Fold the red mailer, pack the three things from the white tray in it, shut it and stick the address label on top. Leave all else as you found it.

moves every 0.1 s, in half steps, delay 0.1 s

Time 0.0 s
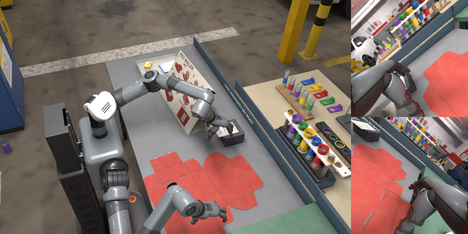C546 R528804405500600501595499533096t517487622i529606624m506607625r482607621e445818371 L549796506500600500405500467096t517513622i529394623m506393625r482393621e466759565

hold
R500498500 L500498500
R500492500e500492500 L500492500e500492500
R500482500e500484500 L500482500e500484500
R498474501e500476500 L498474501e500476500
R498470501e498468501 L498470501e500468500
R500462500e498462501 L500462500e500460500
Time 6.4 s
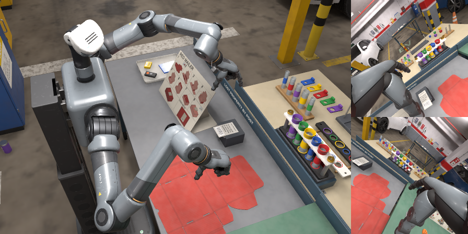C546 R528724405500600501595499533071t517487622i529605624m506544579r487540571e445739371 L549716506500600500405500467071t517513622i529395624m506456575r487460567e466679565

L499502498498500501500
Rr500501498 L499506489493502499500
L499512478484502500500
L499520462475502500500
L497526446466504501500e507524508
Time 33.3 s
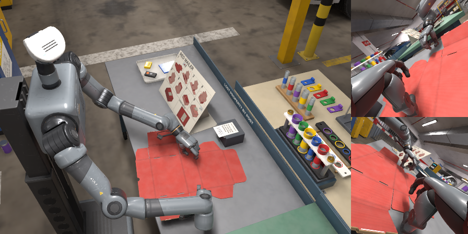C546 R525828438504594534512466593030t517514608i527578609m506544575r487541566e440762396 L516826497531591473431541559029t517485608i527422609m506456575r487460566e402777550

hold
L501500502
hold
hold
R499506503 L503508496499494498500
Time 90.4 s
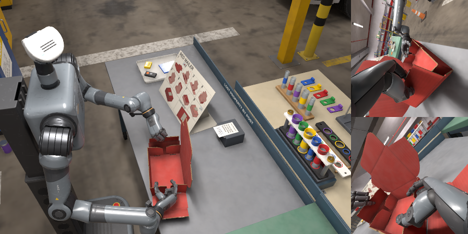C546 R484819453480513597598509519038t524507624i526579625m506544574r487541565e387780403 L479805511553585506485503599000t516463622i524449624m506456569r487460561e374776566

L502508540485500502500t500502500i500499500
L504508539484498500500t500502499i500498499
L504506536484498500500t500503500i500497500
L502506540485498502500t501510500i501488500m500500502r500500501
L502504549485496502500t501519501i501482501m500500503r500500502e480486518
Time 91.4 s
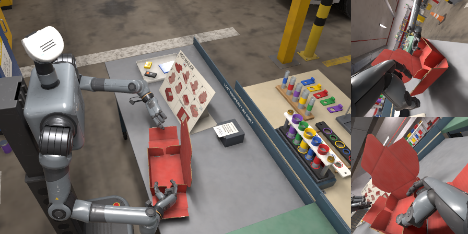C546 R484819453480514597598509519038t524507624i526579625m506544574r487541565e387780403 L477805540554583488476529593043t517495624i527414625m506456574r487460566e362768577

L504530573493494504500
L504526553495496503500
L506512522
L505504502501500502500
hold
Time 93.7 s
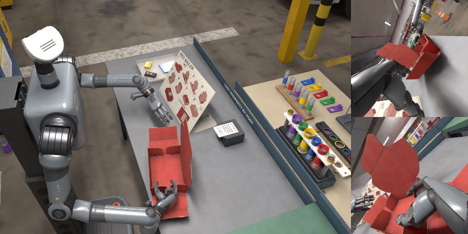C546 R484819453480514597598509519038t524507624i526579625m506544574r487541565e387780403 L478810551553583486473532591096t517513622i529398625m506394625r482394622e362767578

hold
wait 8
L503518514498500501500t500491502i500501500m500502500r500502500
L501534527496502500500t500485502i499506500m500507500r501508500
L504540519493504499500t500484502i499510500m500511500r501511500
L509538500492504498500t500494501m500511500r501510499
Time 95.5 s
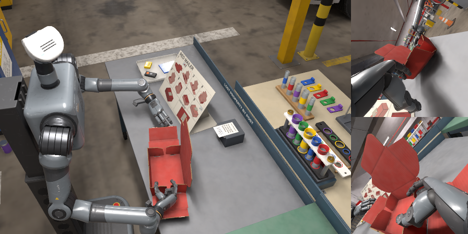C546 R484819453480514597598509519038t524507624i526579625m506544574r487541565e387780403 L480820547554580473478544587072t517497624i528409625m506407625r483408621e368772572

L522492433488506500500t500492500i500503501m500504500
L522494433484508500500t500506500i500498500m500501501
L522496433481512499500t500503499m500501500r500501500
L520500434478514498500i500498499
L519502432478512498500t500499500i500500499m500503500r500503500
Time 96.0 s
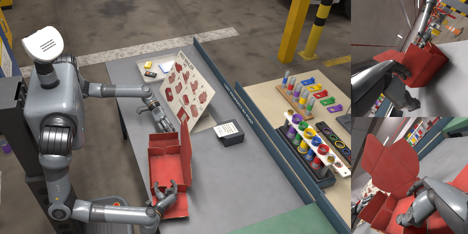C546 R484819453480514597598509519038t524507624i526579625m506544574r487541565e387780403 L484817529552574457486557581068t517495624i527411625m506410625r483409621e375776566

L519506432477508499500t500497500i500501500m500502500
L517506433478506498500t501489500i500506500m500504500r501507500
L516508434483504498500t501476498i499512500m500507499
L512510440490500499500t503463493i498521498m500512498
L510510457506498499500t502467491i498520497m500514498
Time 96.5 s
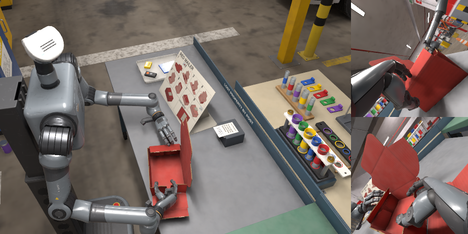C546 R484819453480514597598509519038t524507624i526579625m506544574r487541565e387780403 L487817511551563441492572569045t517480623i527420625m506416624r484416621e381779557

L509512475521496500500t499516501i501493500m500499501
L505510481527496499500t501524503i501488501
R499520494 L504512486531496498500t501521503i501493501m500499501r501507500
L504512491533496497500t500506501e490494524
L505512493533494497500t500495500i500505500m500505500
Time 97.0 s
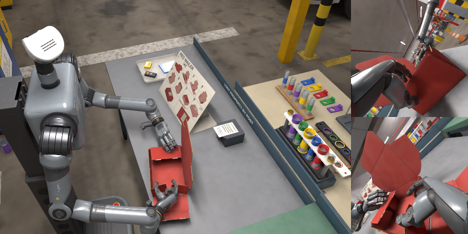C546 R485819453480513597598509519040t525507624i527583625m506544574r487541565e388780403 L488820505554572456491556582053t517489624i527418625m506421624r484420621e378779560

L505512497532494496500t500494500i500505501
L506512499531496494500i500505500
L508514498530496492500t500497500
L508514498527496492500i500501500m500502500r500503500
L506514499526496492500t500495500m500505500r500505500
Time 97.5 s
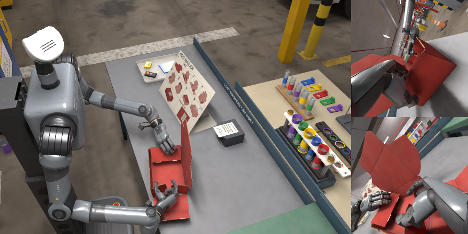C546 R485819453480513597598510519040t525507624i527583625m506544574r487541565e387780403 L489822506559578480490532594043t517483624i526423625m506424624r485424621e377778561

L504512500525496491500t500495500i500499500
L505510502524496489500t500495500m500505500r500505500
L505512502521498488500t500495500m500505500r500505500
L505512504517498490500t500495500m500499500r500505500
L506512506516498491500t500495500m500499500r500505500
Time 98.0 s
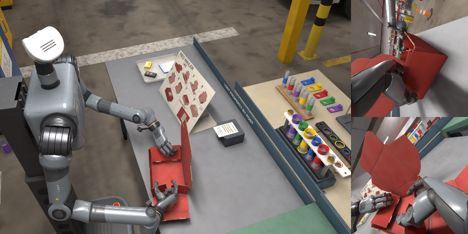C546 R484819453480513597598510519040t525507624i527582625m506544574r487541565e387780403 L489824506567574497490513599034t517476624i526421625m506430625r486432621e373780557

L507512505514498492500t500495500r500505500
L506512506511498491500t500496500i500501500r500505500
L507512508508498493500t500495500i500501500r500505500
L508512509509498495500t500495500i500501500r500501500
L509514511509498495500t500495500i500501500r500500499
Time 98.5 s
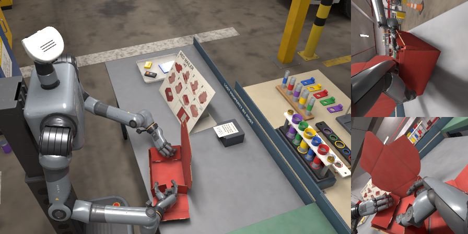C546 R484819453480513597598510519039t525508624i527582625m506544574r487541565e387780403 L489825507573568505489505599030t517469624i527419625m506427625r486437621e371780555

L508514514506500494500t500495500i500501500m500501500
L507514512505500497500t500495500i500501500m500501500r500501500
L509514511505498497500t499495500i500501500m500501500r500501500
L509516511t499495500i500501500m500501500r500501500
Lt500495500i500501500
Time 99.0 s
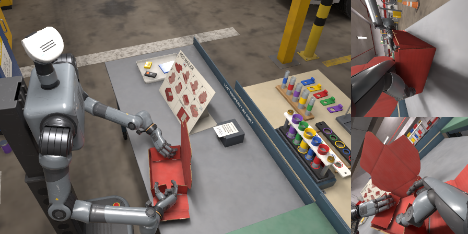C546 R484819453480513597598510519039t525508624i527582625m506544574r487541565e387780403 L489826508577564508489501599024t517462624i527417625m506425625r486435621e370780555

L508514509t501493497i500505500m500503499r499493500
L508516509t503480490i499514499m500508498
Lt505468481i498523496m500513496r500495500
L507514505t506467481i498524496m500515496r500498500
Lt507470482r500501499
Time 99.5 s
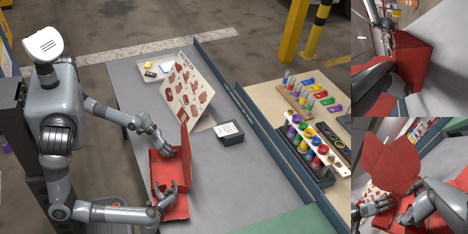C546 R485819453480513597598510519039t525508624i527582625m506544574r487541565e387780403 L490827509576564508489500599014t515455621i526422624m506427624r485428621e370780554

Li499519496r500502499
Lr500503499
Li499517496r500503499
L507510501
L506514499497502499500r500501500
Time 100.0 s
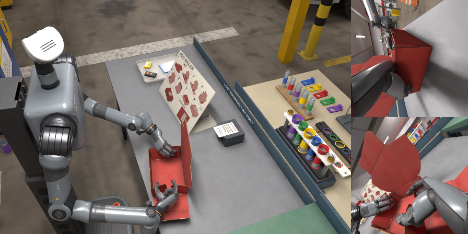C546 R484819453480513597598510519039t525508624i527582625m506544574r487541565e387780403 L490827509576564509488500599011t514454621i526424624m506428624r485431620e370781554

L507520496496502500500
L508526493493502499500
L507532492493502499500t508470482m500510497r500499500
L507538492494502501500
L508542489495504498500
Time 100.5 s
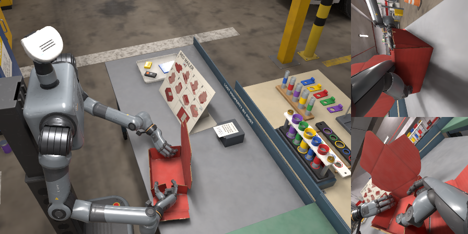C546 R484819453480514597598510519039t525508624i527584625m506544574r487541565e388780403 L490827509576565507487505599010t513455621i526428624m506430623r485430620e370780554

R503518494 Lr500501500
Lr500502500
L506540490501506497500
Lr500501500
Lr500499500
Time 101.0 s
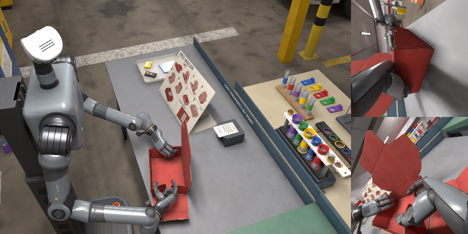C546 R484819453480514597598510519040t525508624i527584625m506544574r487541565e387780403 L490828509575566507485507599005t511454620i525433623m506432623r485431620e370781553

hold
hold
L508536489t510473485i500505499m500505498r500501500
L508532489t509479490i500501500m500503499e509496516
Lt508485494i500497501m500501500r500500501e509496516
L508534489t508488496i501496501m500501500r500499500
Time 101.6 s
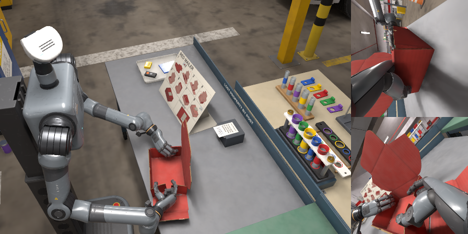C546 R484819453480514597598510519040t525508624i527584625m506544574r487541565e387780403 L490828509575566507484507599005t511454620i525434623m506432623r485430621e370781553

R505520497 L506540490t507490497i501495501m500499500r500498500
L507548492t507491497i501495501
L506556494t506491497m500499500
L504560495t506490497i500497500r500501500
R507518496 Lt506490497
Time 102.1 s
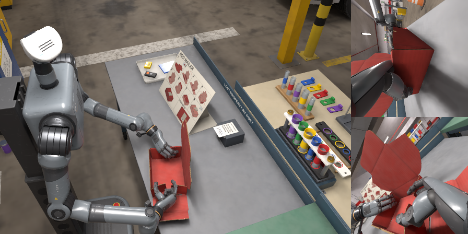C546 R484819453480513597598510519039t525508624i527584625m506544574r487541565e387780403 L490829507574567506486508599014t512459622i526427624m506431623r485428621e372781554

L502558499t506490497i500498500m500499500
Lt506490497
Lt505491497r500499500
Li500499500
hold
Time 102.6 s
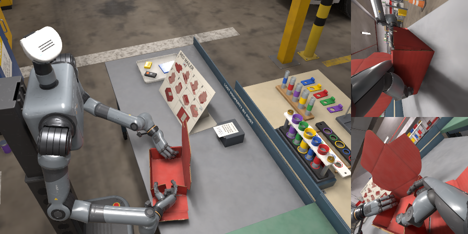C546 R484819453480513597598510519039t525508624i527584625m506544574r487541565e387780403 L490829507572569505486508599016t513460623i526425624m506430623r485429621e373781554

hold
Lr500501500
hold
hold
hold
L503540498504506486500r500499500
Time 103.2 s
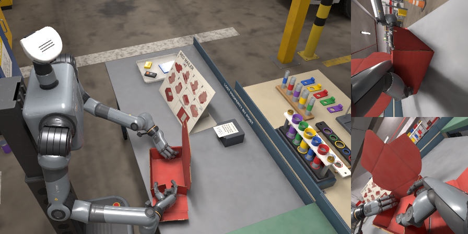C546 R484819453480513597598510519040t525508624i527584625m506544574r487541565e387780403 L490830507572569505486508599016t513460623i526424624m506430623r485430621e373781554

L506526499504508486500
L508514498503508485500
L508502498503508485500
L509496495t503491497r500501500
L509492492500506491500t502490497i500501500m500501500
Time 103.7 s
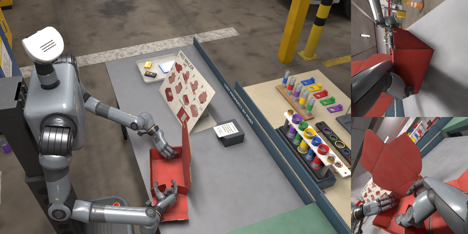C546 R484819453480513597598510519041t525506624i527583625m506544574r487541565e387780403 L491828507574567504489506599017t517460623i526424624m506429624r485429621e373780556

L508494491t501489497
L506498490m500503500r500501500
L504508491t500489496e499500494
L504516491t500491497
L502522492t499493497i500498500m500501500
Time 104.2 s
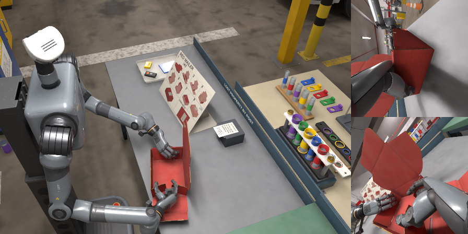C546 R484819453480514597598510519041t525506624i527583625m506544574r487541565e387780403 L492828506576565503491507599017t517461624i526425624m506430624r485430621e373780556

L503530494t500494498i500497500r500499500
L503538494t501495498i500496500m500499500
R503518494 L503546496t502493498i500498500
L503552496t503490497i500501500m500501500
R504518495 L502558499t503486496i500504500r500501500
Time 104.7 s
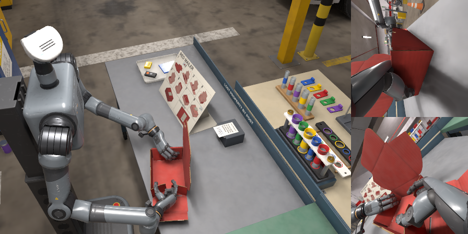C546 R484819453480513597598510519040t525507624i527585625m506544574r487541565e388780403 L492829506574567502490508599021t514463624i526422624m506429624r485429621e375780556

R509506500 L509506500501500502500t504483495i500505500m500503500
L509506500500500500500
Li500503500m500504499r500501500
R499508498500500500500 Lt503486496m500504499
Lr500502500
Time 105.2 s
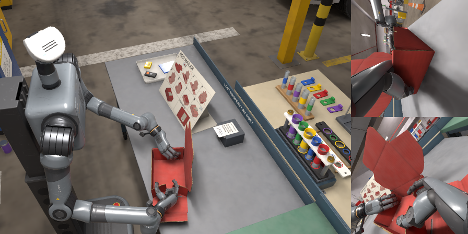C546 R485819453480514597598510519043t522506624i527586625m506544574r487541565e387780403 L493829506572569503489507599014t515459623i526427624m506430625r485430621e376780555

L501508497t502487496
R502510499 Lt501491497i500498500m500502499r500501500
Lt501493497i500497500
Lt500495498i500498500m500501499
L500504500t500499500i500501500m500501500
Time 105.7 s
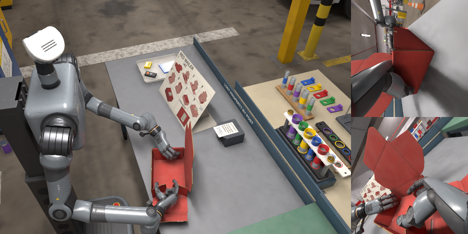C546 R485819453480514597598510519043t522506623i527586625m506544574r487541565e387780403 L493829506573569503489507599016t515460624i526425624m506429624r485430621e375780555

L500500500t500500501m500499500r500499500
L501496502t500501500i500501500m500498500r500498500
L501494502t500501499i500498500m500498500r500497500
L502492503t500502499i500497500m500498500r500497500
L502492503t500508500i501494500m500495500r500495500
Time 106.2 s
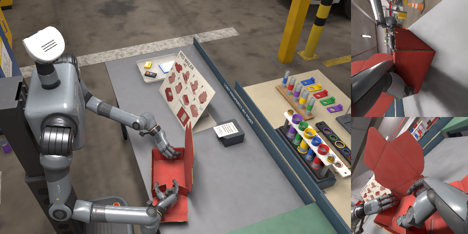C546 R485819453480514597598510519043t522505623i527586625m506544574r487541565e387780403 L493828506574568502490508599020t515462624i526424625m506426625r485428621e375780556

Lt501513500i501494500m500495500r500497500
Lt501512500r500500499
L502502499t501508500i500498500m500499500r500503500
L502502499m500501500r500504500
R498510497 Lr500504500
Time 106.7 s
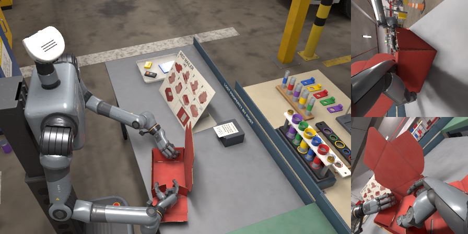C546 R485819453480514597598510519043t522505623i527586625m506544574r487541565e388780403 L493827506574567502490508599039t516475624i527417625m506421625r485427621e375780557

L502502499i500501500
L500502500r500503500
L498502501i500502500
Lr500503500
Li500502500
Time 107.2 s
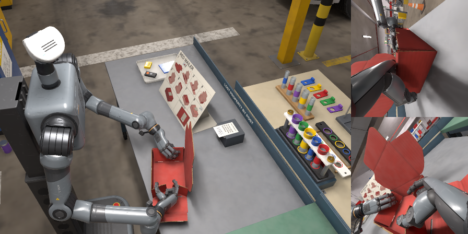C546 R485819453480514597598510519043t522506624i527586625m506544574r487541565e387780403 L492827506574567502490508599039t516475624i527418625m506422625r485429621e374780557

Li500502500
Li500502500r500504499
Li500502500
Li500502500
Li500502500m500501500
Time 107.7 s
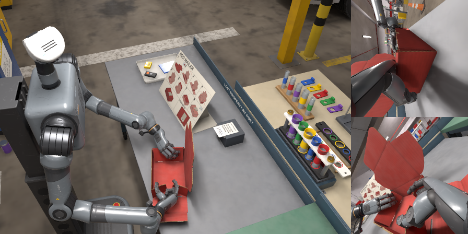C546 R485819453480514597598510519042t522506624i527586625m506544574r487541565e387780403 L492827506574567502490508599038t516475624i527419625m506422625r485429621e374780557

Li500502500m500503500
Lm500504500r500504499
Lm500504500
hold
R500510500 Li500499500m500503499r500504499
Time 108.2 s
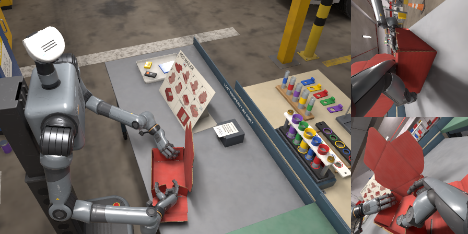C546 R485819453480514597598510519042t522506624i527586625m506544574r487541565e387780403 L492827506574567502490508599036t516476624i527421625m506425625r485430621e374780557

Li500499500m500503499
Li500501500
Li500503500m500503499
L502502503503500501500i500504500m500504499
R499514498 L503502501509502500500i500504500
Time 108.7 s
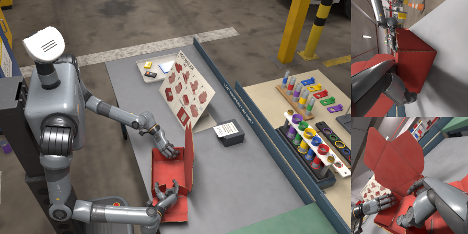C546 R485819453480514597598510519043t522506624i527586625m506544574r487541565e388780403 L492827506574567502490507599035t516476624i526422625m506426625r485430621e374780557

R499516498500500504500 L503502498516504496500
R498520497 L503504498519506496500
R500524496500500504500 L505506497519506496500i500502500r500501500
R500526496501502506500 L507506496519506496500
R501526493499502507500 L507506496517504497500t500497500i500501500m500500501r500502501
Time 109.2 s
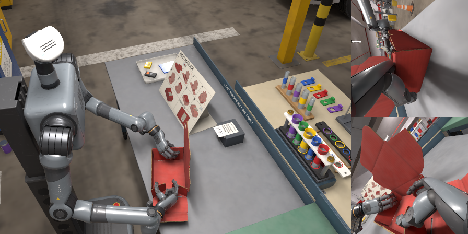C546 R485820453479512597597511520041t524506624i527582625m506544574r487541565e388780403 L493827506577564509495491600032t516476624i526425625m506429624r486433620e375780555

L507504496511502499500t500495500i500499500m500499501r500504500
R502524492 L507504496504502500500r500504500
Lt500495500m500499500r500505500
L505506497t500495500r500504500
Lt500495500r500505500
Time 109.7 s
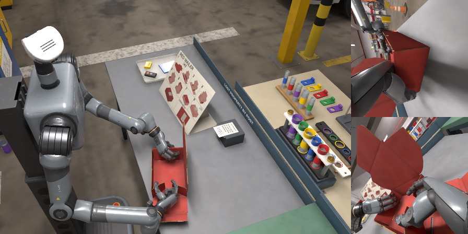C546 R485820453479513597597512520040t525506624i527581625m506544574r487541565e389780403 L493827506577562511497487599027t516469624i526424625m506428625r486438621e376781554

Lt500495500r500499500
Lt500495500
Lt500495500
L506504499t500495500
Lt500495500
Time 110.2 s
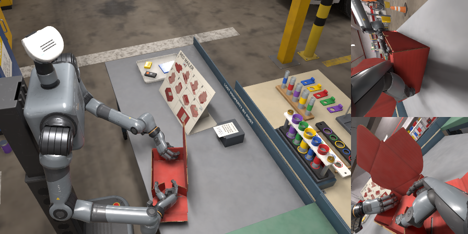C546 R485820453479513597597512520040t525506624i527581625m506544574r487541565e388780403 L493828505577562511497487599021t516463624i526423625m506428625r486437621e376781554

Lt501491497i500506499m500503499r499494500
L507504496t503477489i499514497m500508497
Lt506465480i498522494m500511496
L506504494500500500500t506464479i498519495m500510497r500499500
L504506491t506465479m500507498r500506498
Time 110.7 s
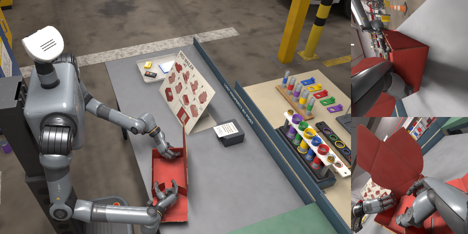C546 R485820454478513597597512520041t525505624i527581625m506544574r487541565e389780403 L493828506577563513495486599004t517456622i525435622m506437622r486432621e376781553

L501508490i499511497m500505499
L502510492
Lr500503500
hold
Lr500500501
Lt506466480r500496501
Lr500495501
